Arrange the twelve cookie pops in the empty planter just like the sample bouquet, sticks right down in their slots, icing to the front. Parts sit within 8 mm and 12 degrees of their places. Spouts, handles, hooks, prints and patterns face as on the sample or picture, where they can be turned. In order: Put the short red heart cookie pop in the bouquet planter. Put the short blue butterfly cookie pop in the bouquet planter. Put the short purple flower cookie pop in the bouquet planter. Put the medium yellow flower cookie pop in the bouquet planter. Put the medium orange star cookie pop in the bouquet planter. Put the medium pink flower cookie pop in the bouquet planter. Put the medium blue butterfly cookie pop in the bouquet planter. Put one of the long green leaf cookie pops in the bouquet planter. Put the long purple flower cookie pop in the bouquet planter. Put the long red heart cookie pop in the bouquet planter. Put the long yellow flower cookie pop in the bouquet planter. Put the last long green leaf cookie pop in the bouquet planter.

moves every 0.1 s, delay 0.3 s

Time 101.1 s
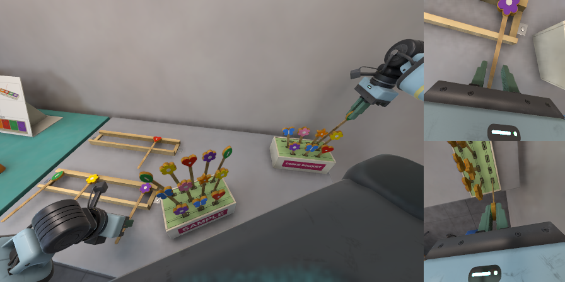C544 R632591374488599502515500599009e629548297 L431638296506594534599500484032e377602221 E479543

R498506500 L500504501
R498506500 L500504501
R498505500 L500504501
R498505500 L500503501
R498506500 L500503501
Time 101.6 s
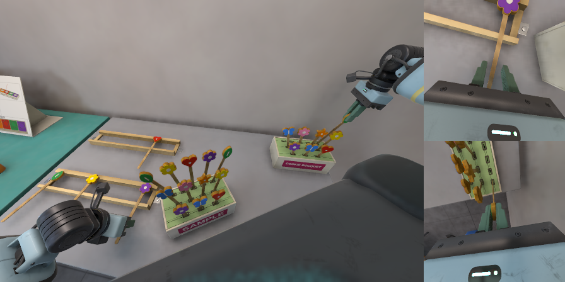C544 R630594374488599502514500599009e629548297 L431640297506594534599500484032e378603221 E479543

R498504500 L500503501
R499502500
hold
hold
hold
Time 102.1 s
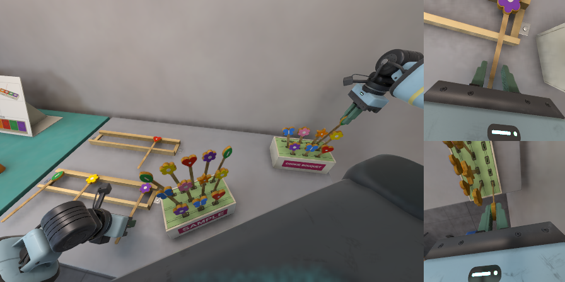C544 R630596374488599502515500599009e629549297 L431641297506594534599500484032e378603221 E479543

R500500499500500500525 L500500500500500500476
hold
R500499500
hold
hold
hold
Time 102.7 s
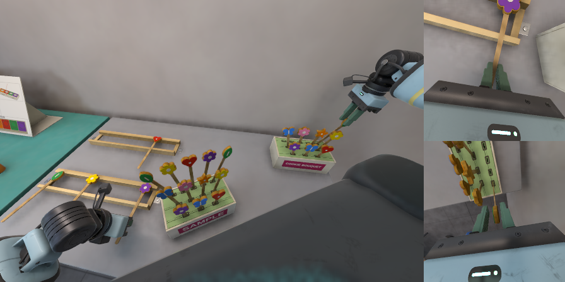C544 R630596374488599502515500599032e630549296 L431641297506594534599500484009e378603221 E479543

R500498500 L500499500
R501493499 L500497500
R499485499 L500493500
R495479499 L500490500
R484478498499501501500 L500486501501501500500
R469483496496502502500e497494504 L500482504502502500500
